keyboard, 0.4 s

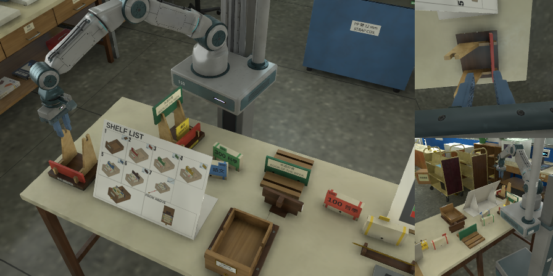R -506 916 1007, 0 100 0, -45 0 -89, 28. Base. Camera 1930, -1 69 72, 100 2 0

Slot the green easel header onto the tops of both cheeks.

> d86 r44
